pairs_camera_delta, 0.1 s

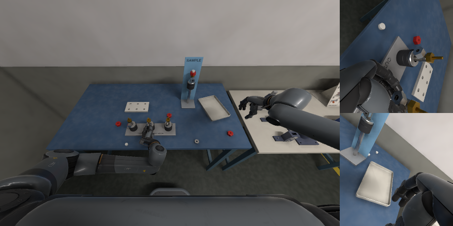R 400 -4 605, -1 62 79, 0 -79 62, 43, tips 16 17 123, 26 77 124, 6 76 124, -13 40 67. L -131 87 703, 1 -78 62, 61 -49 -63, 21, tips 16 -28 123, 25 -66 124, 6 -65 124, -14 -43 57. Base. Head 0 52. Camera 697, 0 -62 -79

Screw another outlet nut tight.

R: position x=+0 y=+0 z=+0 grip=+1 thumb thumb_x=+0 thumb_y=-1 thumb_z=+0 index index_x=+0 index_y=+0 index_z=+0 ring ring_x=+0 ring_y=+0 ring_z=-1 | L: position x=+1 y=-1 z=-1 rotation rx=+0.5 ry=-15.3 rz=+11.3 grip=-15 thumb thumb_x=+1 thumb_y=-13 thumb_z=-3 index index_x=-1 index_y=+7 index_z=-2 middle middle_x=+0 middle_y=+4 middle_z=-2 ring ring_x=+0 ring_y=+0 ring_z=+0 | base forward=+0 left=+0 turn_left=+0.0
